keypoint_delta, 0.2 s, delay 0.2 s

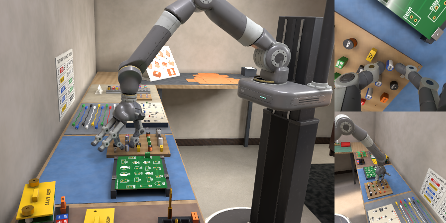R -144 486 1162, -4 100 -3, -80 -5 -59, 20, tips 0 -23 176, 30 125 157, 0 21 178, -30 125 157. Base. Camera 518, 1 29 96, 100 -3 0

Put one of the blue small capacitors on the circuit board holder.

R501500500491499493507499505t500505500i500500500m500494500r500500500 B500500500
